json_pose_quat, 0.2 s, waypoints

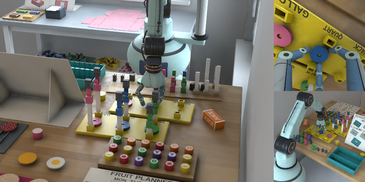R 532 83 33, 0 0 -100, 2 100 0, 59, tips 0 -37 146, 33 19 146, -32 18 146. Base. Camera 1990 338 862, -87 -19 -46, -22 98 1
{"arm": {"position": [0.532, 0.083, 0.033], "rotation": [0.002, 0.011, 1.000, -0.001], "gripper": 0.059, "thumb": [0.000, -0.037, 0.146], "index": [0.033, 0.019, 0.146], "middle": [-0.032, 0.018, 0.146]}, "base": [0.000, 0.000, 0.000]}

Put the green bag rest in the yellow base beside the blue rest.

{"arm": {"position": [0.522, 0.080, 0.056], "rotation": [0.002, 0.024, 1.000, -0.001], "gripper": 0.064, "thumb": [0.000, -0.040, 0.147], "index": [0.035, 0.020, 0.147], "middle": [-0.035, 0.020, 0.147]}}
